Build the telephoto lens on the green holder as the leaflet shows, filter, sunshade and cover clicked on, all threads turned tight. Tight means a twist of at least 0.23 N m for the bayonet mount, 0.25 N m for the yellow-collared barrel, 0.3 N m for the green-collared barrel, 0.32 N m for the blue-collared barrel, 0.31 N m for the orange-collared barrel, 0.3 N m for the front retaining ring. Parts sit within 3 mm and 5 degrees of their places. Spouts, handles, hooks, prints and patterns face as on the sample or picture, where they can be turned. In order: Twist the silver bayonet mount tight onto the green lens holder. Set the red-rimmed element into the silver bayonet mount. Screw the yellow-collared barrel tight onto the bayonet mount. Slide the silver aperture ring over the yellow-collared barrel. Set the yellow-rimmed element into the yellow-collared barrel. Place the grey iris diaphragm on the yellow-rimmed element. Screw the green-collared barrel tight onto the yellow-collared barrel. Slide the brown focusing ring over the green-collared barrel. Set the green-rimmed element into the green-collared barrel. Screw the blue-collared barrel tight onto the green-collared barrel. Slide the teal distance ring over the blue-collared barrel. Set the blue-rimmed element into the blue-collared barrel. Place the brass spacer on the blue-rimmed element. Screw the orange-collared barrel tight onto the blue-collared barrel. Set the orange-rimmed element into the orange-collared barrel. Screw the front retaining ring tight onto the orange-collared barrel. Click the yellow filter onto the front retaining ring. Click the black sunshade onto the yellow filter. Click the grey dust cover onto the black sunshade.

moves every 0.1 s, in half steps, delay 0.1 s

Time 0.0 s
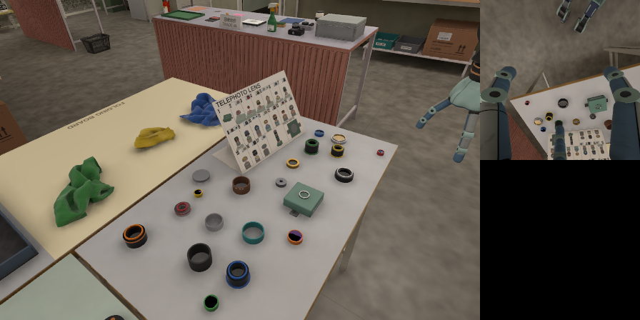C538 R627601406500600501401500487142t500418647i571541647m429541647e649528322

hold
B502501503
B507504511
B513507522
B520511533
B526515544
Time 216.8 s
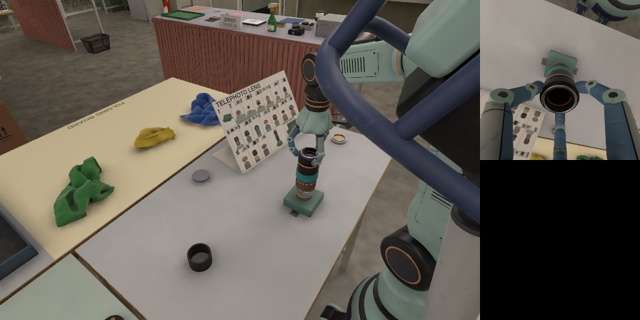C538 R544624422500600501415500448055t500464646i530517646m469518646e583538347

R500500500500604500500
R500500500500602500500i477488491m523485490
R500500500500602500500
R499500502500602500500
R500500500499602502500
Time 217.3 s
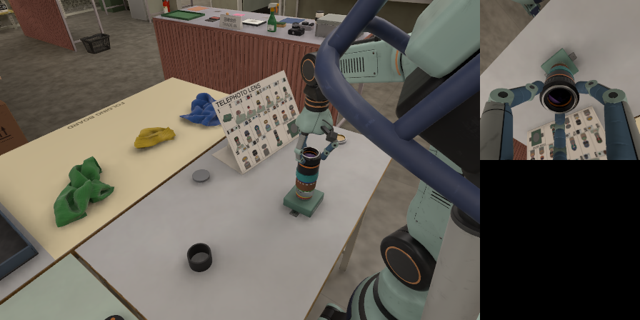C538 R544624422500600501405500532055t500463646i530518646m469518646e583538347

R500500500499604502500
R500500500500602500500
R500500500500604500500
R500500500500604500500
R500500500499602502500
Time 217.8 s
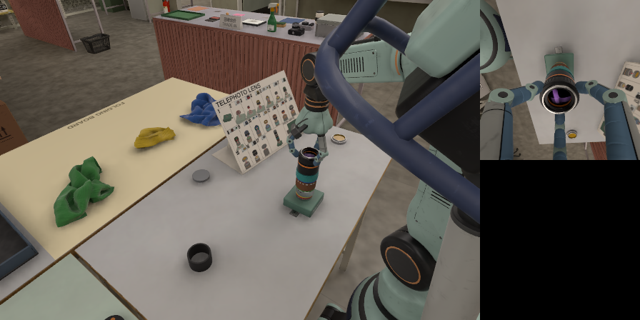C538 R544624422500600501475499597055t500463646i530518646m469518646e583538347

R500500500499602502500
R500500500500602500500
R500500500500602500500
R500500500500602500500
R500500500500602500500
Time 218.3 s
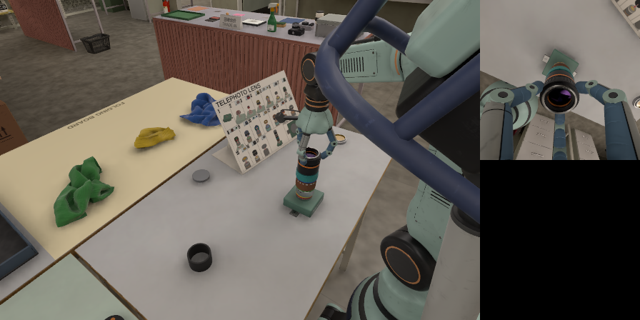C538 R545624422500600500573500568055t500464646i530518646m469518646e583538347

R500500500502602501500
R500500500502604501500
R500500500500604500500
R500500500500602500500
R500500500500604500500
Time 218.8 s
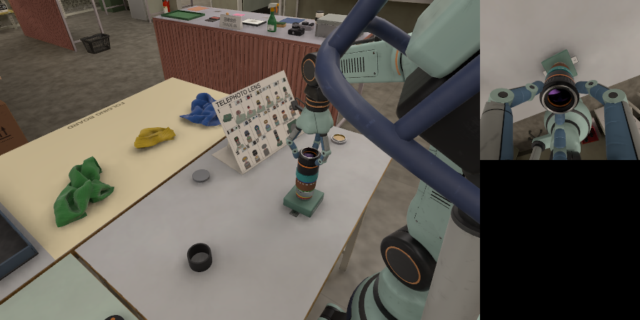C538 R545624422500600501598500478055t500464646i530518646m469518646e583538347

R500500500500604500500
R500500500500596500500
R500500500500560500500
hold
hold
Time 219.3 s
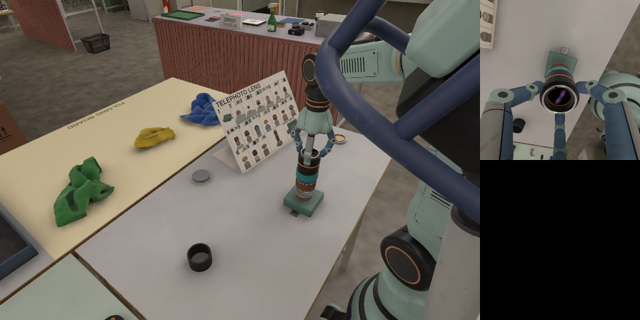C538 R545624422499600501564501423055t500464646i530518646m469518646e583538347

R500500500501500498500
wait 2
Rt500514496i482491494m518489493
Rt500505499i494497499m506496499
R500500500500500500500t500499500i501500500m499500500
R500500500500496500500t500497500i503501500m497501500
R500502500500478500500t500495500i504502500m496502500
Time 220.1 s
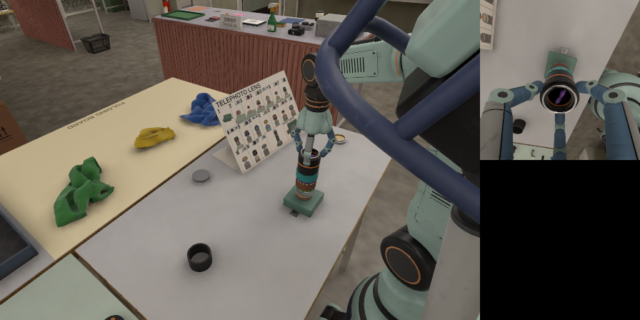C538 R545624422500600501564501423058t500462646i531518646m468518646e583538347

R500502500500454500500t500494500i506503500m495503500
R498500499500424500500t500496500
R498500499500402500500
R500500500500396500500
R500500500500394500500
